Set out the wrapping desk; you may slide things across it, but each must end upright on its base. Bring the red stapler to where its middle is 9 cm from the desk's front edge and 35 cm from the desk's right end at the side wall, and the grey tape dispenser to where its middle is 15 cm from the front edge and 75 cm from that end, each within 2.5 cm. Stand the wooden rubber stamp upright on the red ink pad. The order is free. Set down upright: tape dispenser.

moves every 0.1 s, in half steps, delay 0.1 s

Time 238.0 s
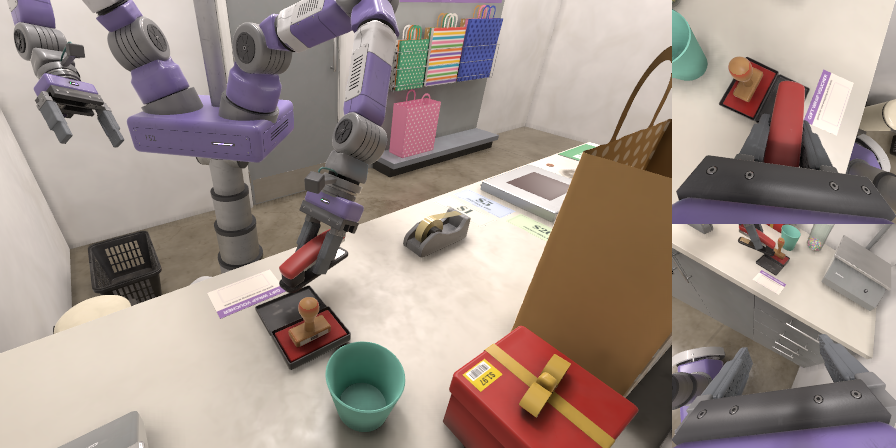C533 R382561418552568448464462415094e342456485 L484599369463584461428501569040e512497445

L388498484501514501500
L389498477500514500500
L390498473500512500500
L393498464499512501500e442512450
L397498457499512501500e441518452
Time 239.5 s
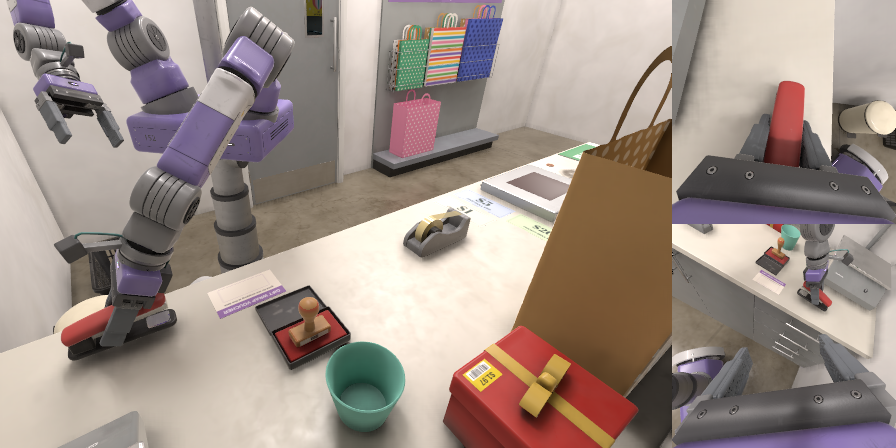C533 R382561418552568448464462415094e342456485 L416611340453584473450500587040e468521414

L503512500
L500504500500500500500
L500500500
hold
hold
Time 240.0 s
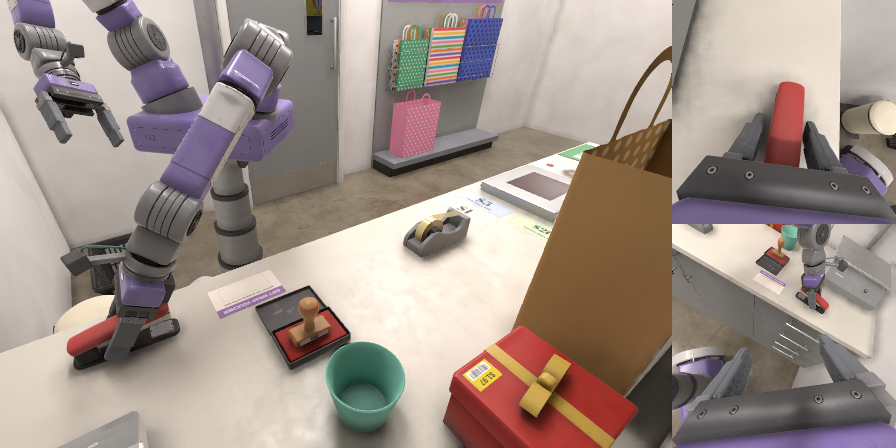C533 R382561418552568448464462415094e342456485 L416613340453584473450500587067e468522414

hold
hold
L509478505500500500507
L517452511500500500518
L530424515
L539410523501500499525e542422523
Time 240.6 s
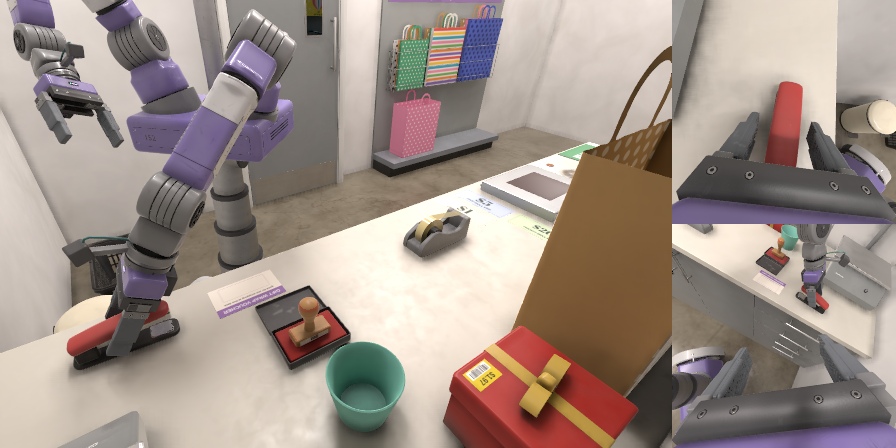C533 R382561418552568448464462415094e342456485 L419606341453584473450500587068e472513416

L557414530504500493500
L574434538508500488515
L592462546512500484500
L603486551515498478500
L606500551515498476500
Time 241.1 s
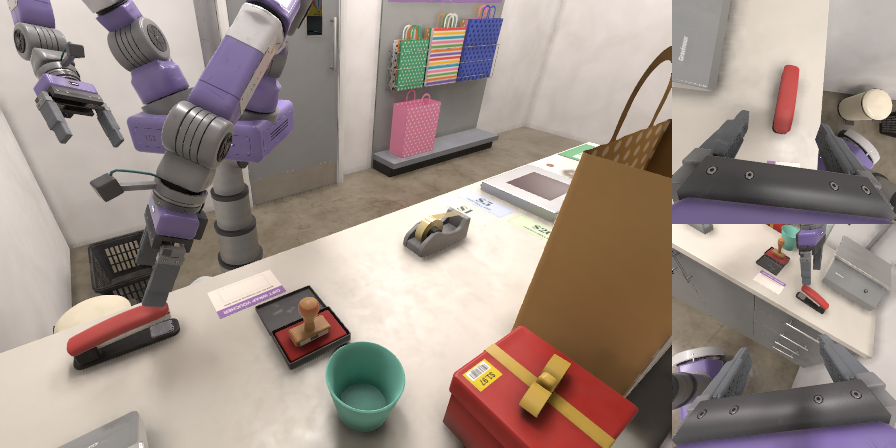C533 R382561418552568448464462415094e342456485 L441589353464591479449500586094e481494424

L606504551515498476500
L607506553516498477500
L607504553516498477500e519478521
L607504553515500476500e517480519
L607504553516500474500e513482518
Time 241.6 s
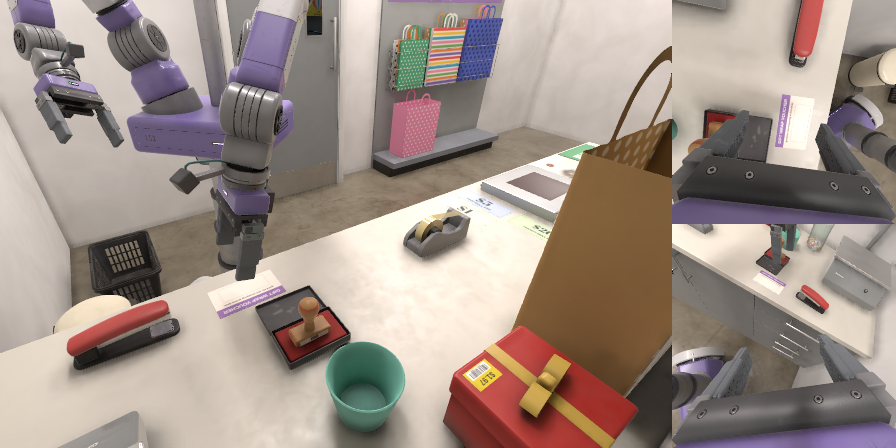C533 R382561418552568448464462415094e342456485 L469590366485598492448499585094e486487430

L606502554516498474500
L607502553515498476500
L607502553515498476500
L607502553516498477500
L606500551516498477500
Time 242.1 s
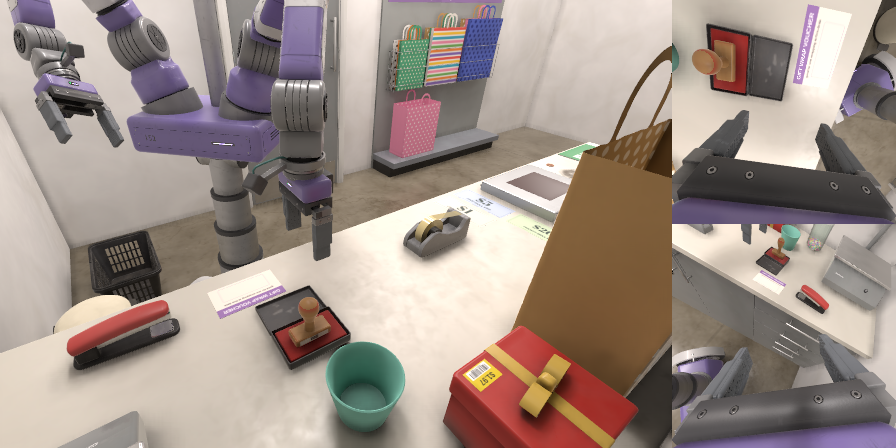C533 R382561418552568448464462415094e342456485 L495591379505600504446499584094e488483434

L609500551515498476500
L607500553515498476500
L606500551515498476500e514508502
L603500551515498476500e516510501
L599500550515498476500e514512500
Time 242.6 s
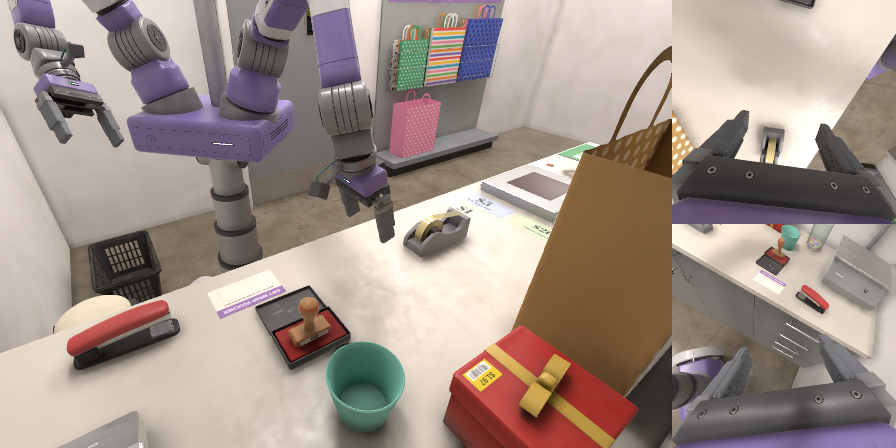C533 R382561418552568448464462415094e342456485 L526591395528594520444499583094e492485435

L586498543512500478500e510512498
L570498534510500484500
L549500524507498490500
L532500516505498491500
L517500508
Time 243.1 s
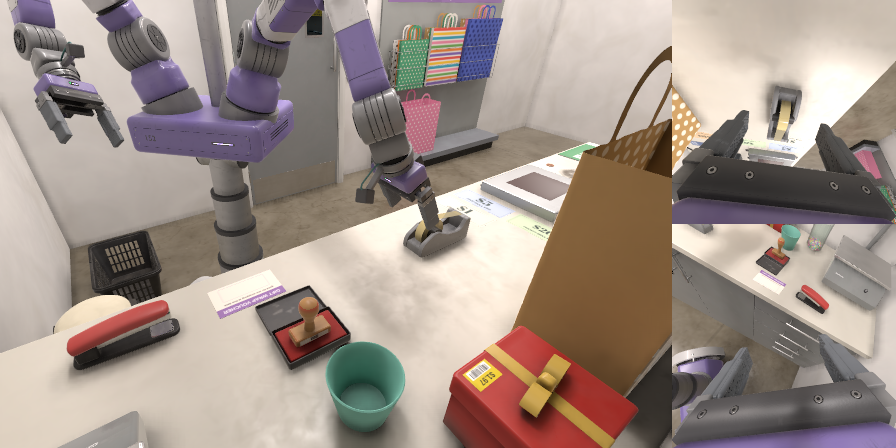C533 R382561418552568448464462415094e342456485 L543590403540587528443500582094e494487434

hold
hold
hold
L513516510500502500494
L527534523
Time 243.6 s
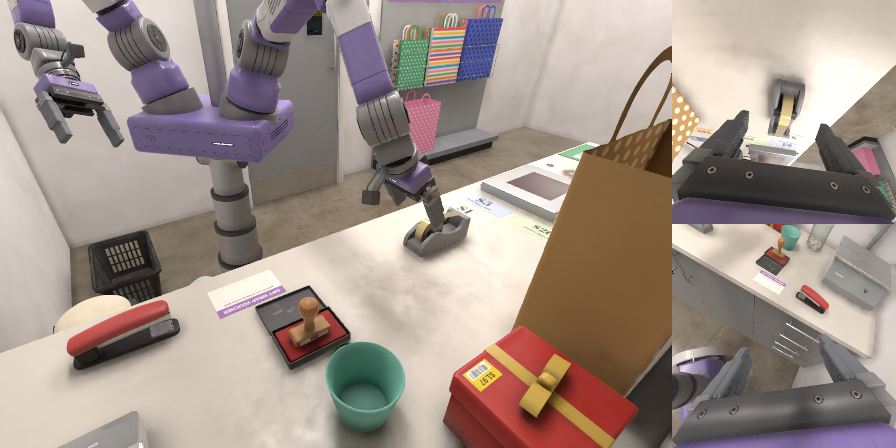C533 R382561418552568448464462415094e342456485 L546593405541587528444500583094e494488434

L545552537500502500500
L553562543500502500500
L553562540
L547554531
L536542523
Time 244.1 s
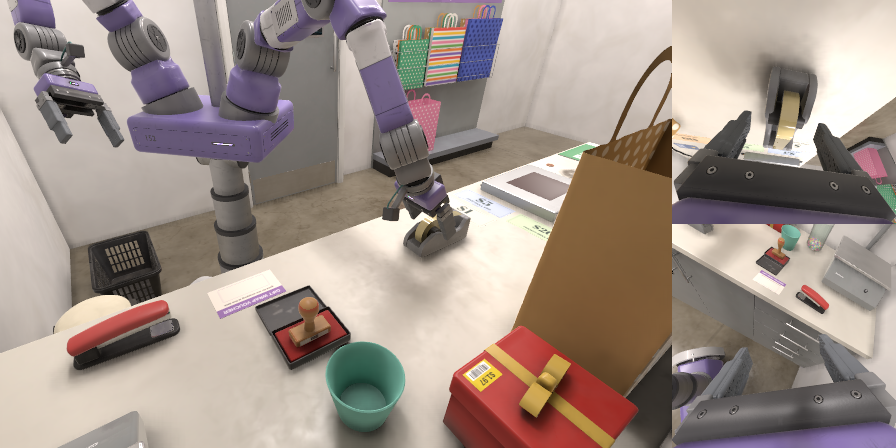C533 R382561418552568448464462415094e342456485 L558608414541587528445500583088e502498434

L527532518500500500484
L522524515
L517520511
L510512507
hold
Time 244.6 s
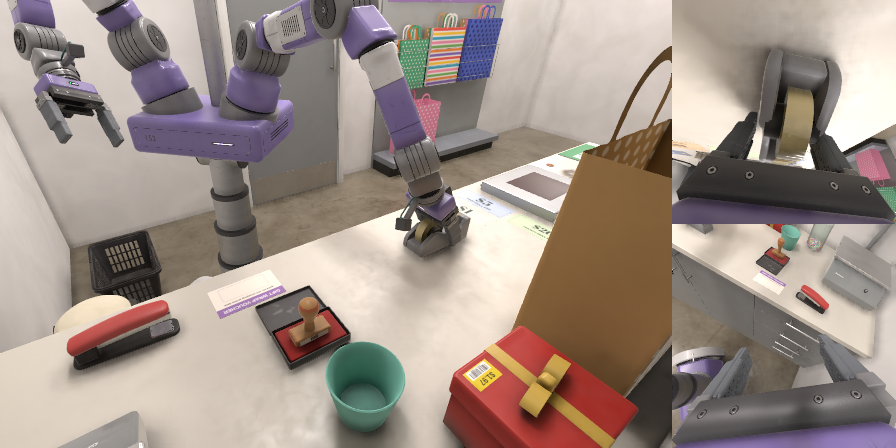C533 R382561418552568448464462415094e342456485 L563613417541587528445500583072e505504434

hold
L500500500500500500472
hold
hold
hold
hold
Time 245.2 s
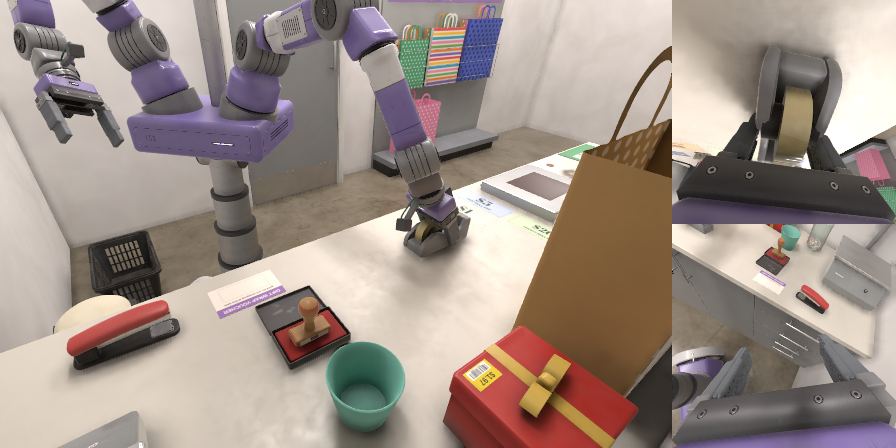C533 R382561418552568448464462415094e342456485 L563613417541587528445500583062e505504434

hold
L500496497
L500478497
L499456499
L500442500
L499438501
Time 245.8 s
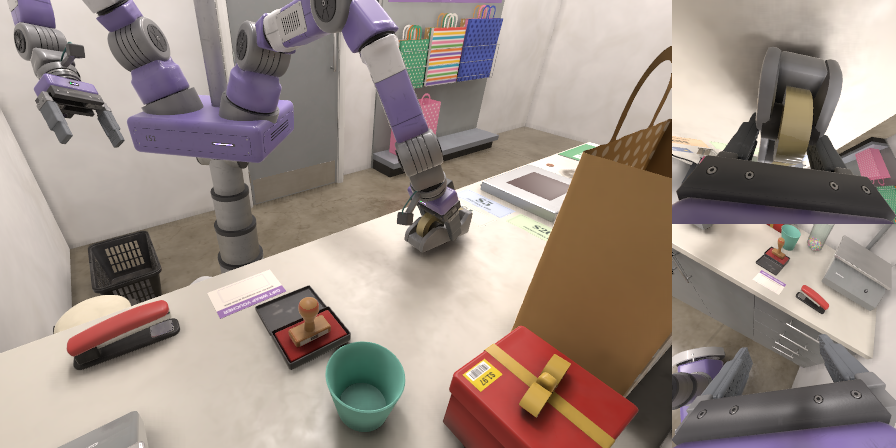C533 R382561418552568448464462415094e342456485 L563605417541587527445500583062e504498436

L499450499
L499466499e502476516
L500482500
hold
hold
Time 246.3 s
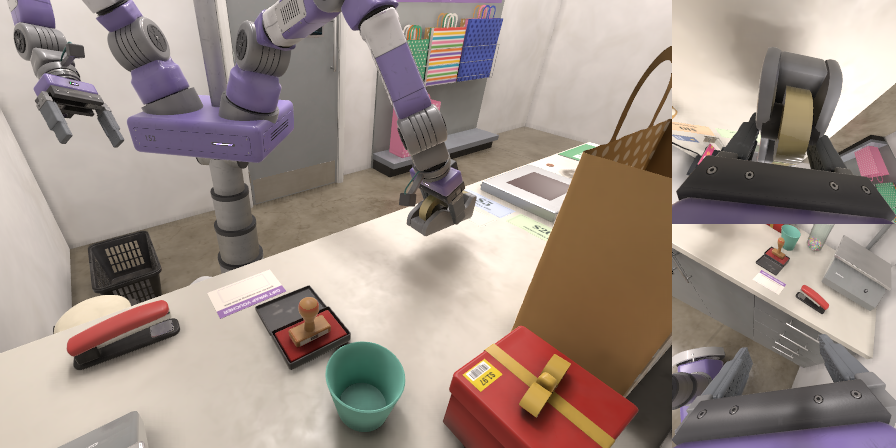C533 R382561418552568448464462415094e342456485 L563599417541587528445500583062e504493439

hold
L480496486500508500500
L460496473500516500500
L437496456500526500500
L422496448500532500500
L412496441500534500500
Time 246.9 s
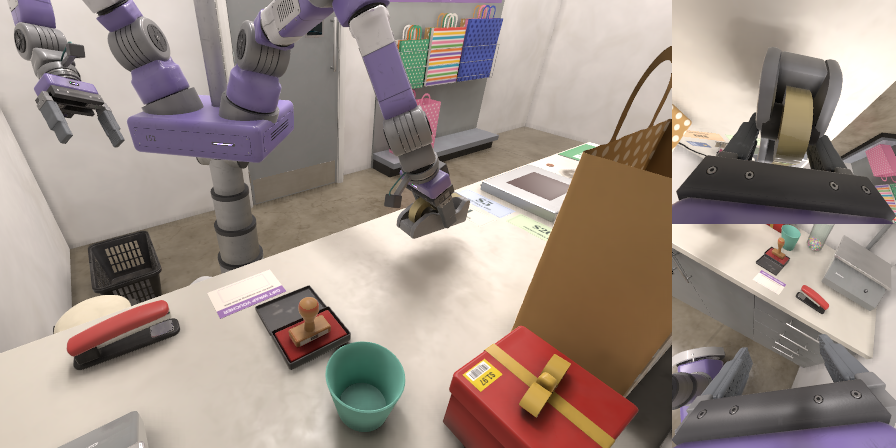C533 R382561418552568448464462415094e342456485 L551599409545587520460500592062e497489435

L412496441500534500500
L412498438499536501500
L412498441499536501500
L412498441500536500500
L414502443500534500500e460500481
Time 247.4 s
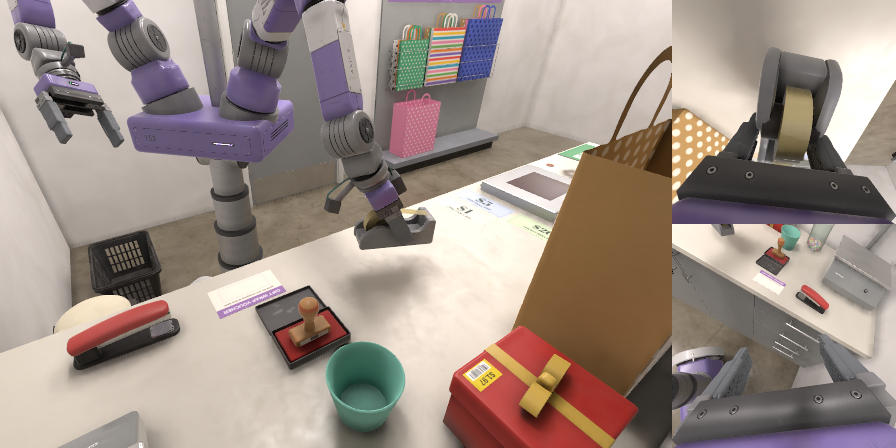C533 R382561418552568448464462415094e342456485 L530599395549587506489500599062e484486430

L424522449500530500500e467516477
L443544462500524500500
L466552478500514500500
L487546490
L499534499
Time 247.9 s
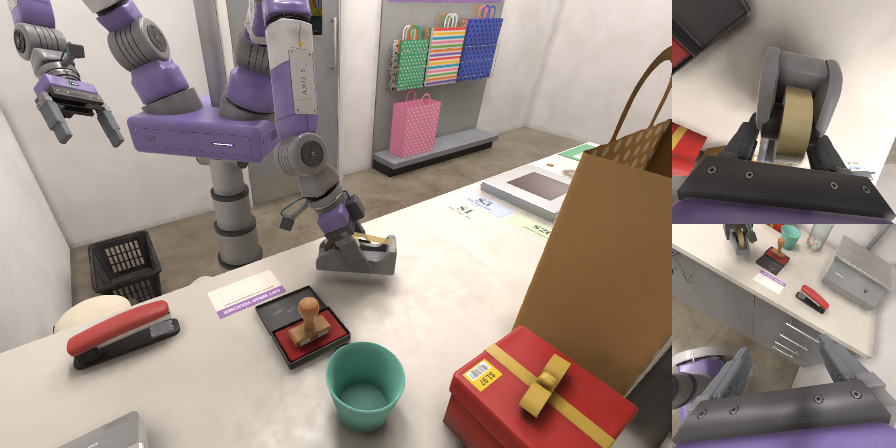C533 R382561418552568448464462415094e342456485 L515610384549587495510500600062e477494423

L501524501500500500526
hold
L499500501
hold
hold
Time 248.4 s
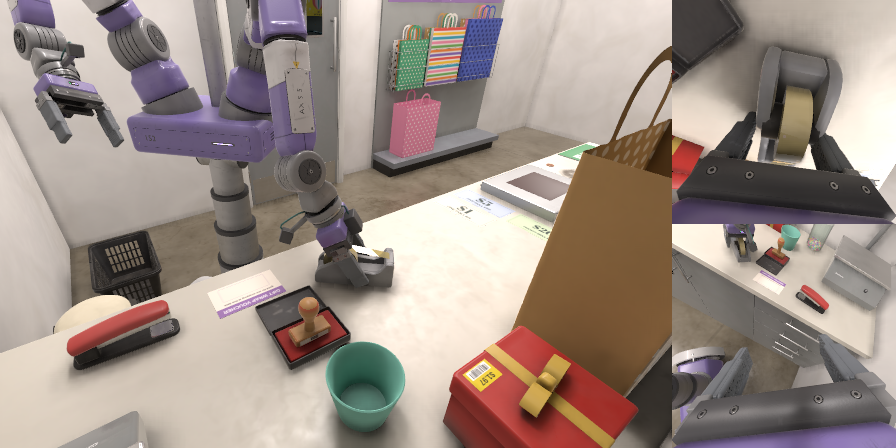C533 R382561418552568448464462415094e342456485 L515613384549587495510500600088e476496422

hold
hold
hold
L484486502
L469470504500500500503
L449450504
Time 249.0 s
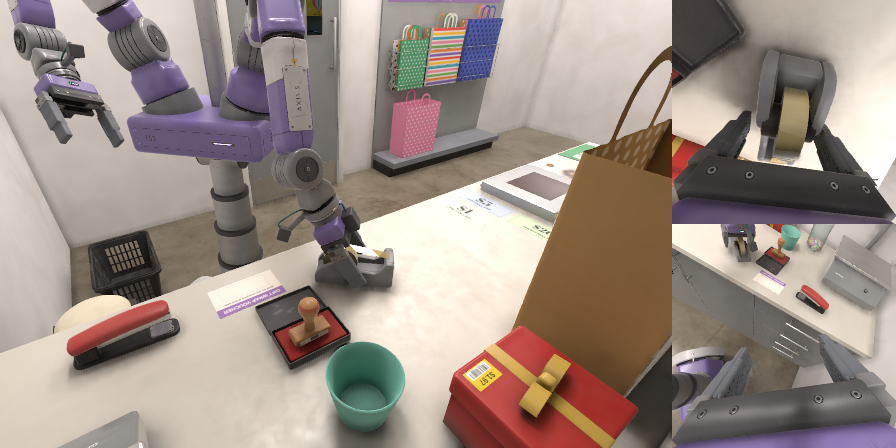C533 R382561418552568448464462415094e342456485 L512610385549587495510500600088e474493423

L438438507500500500505
L430430510
L432430516
L440428528
L449430542
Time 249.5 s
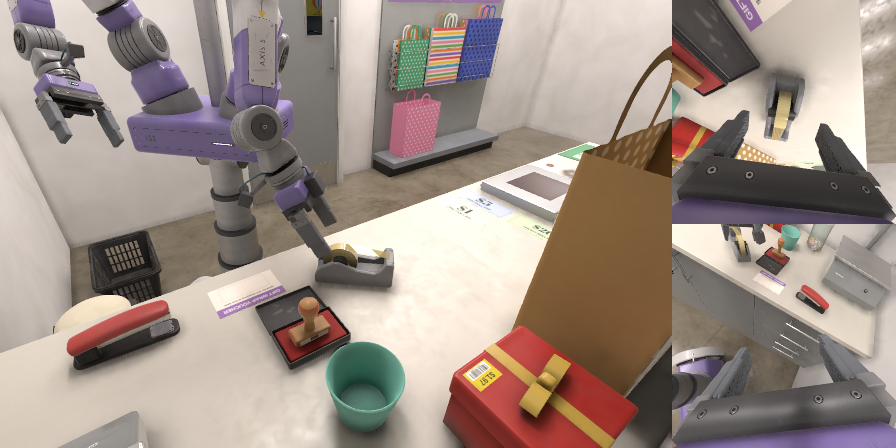C533 R382561418552568448464462415094e342456485 L495592389549587495510500599093e468477431

L460434553e503438555
L470442560
L481452554
L485462544
L491474533
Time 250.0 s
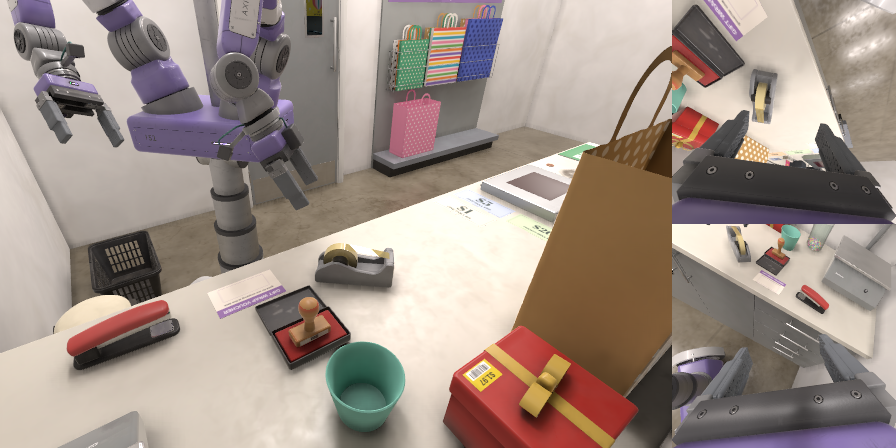C533 R382561418552568448464462415094e342456485 L487576403549587495510500600093e469463445

L493484521
hold
L499498501
L500500500
hold
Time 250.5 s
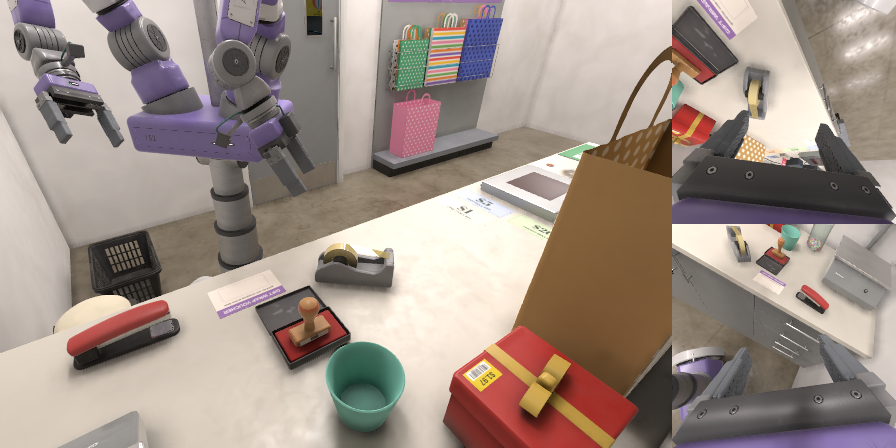C533 R382561418552568448464462415094e342456485 L487575405549587495510500600093e469462448

hold
hold
hold
hold
hold
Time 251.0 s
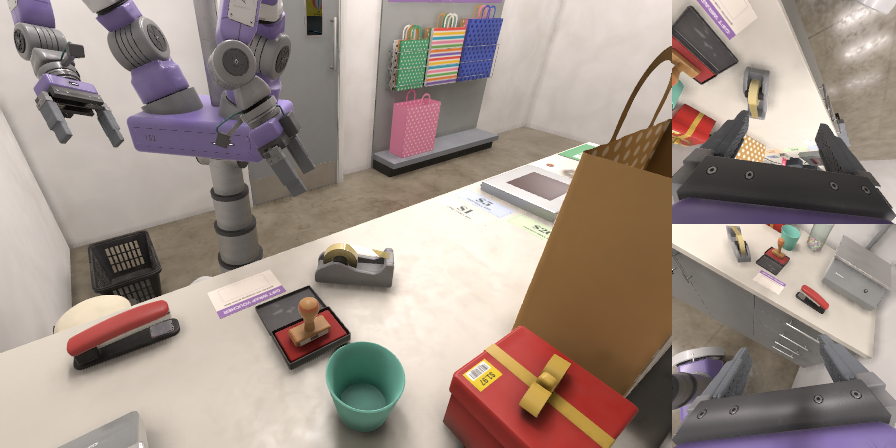C533 R382561418552568448464462415094e342456485 L487575405549587495510500600093e469462448

done
